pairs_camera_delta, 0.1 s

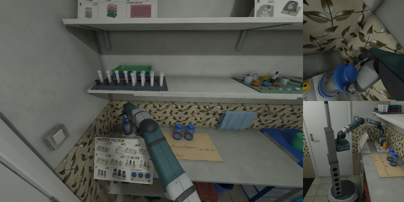R -245 180 970, 0 86 51, -47 -45 76, 35, tips 10 12 125, 20 79 126, 7 44 69. Base. Camera 847, 0 -86 -50

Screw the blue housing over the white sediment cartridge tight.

position x=+0 y=+0 z=+0 rotation rx=+0.0 ry=+0.1 rz=+0.0 grip=-11 thumb thumb_x=-17 thumb_y=+8 thumb_z=-1 index index_x=+16 index_y=-8 index_z=-1 middle middle_x=+0 middle_y=+0 middle_z=-1 | base forward=+0 left=+0 turn_left=+0.0
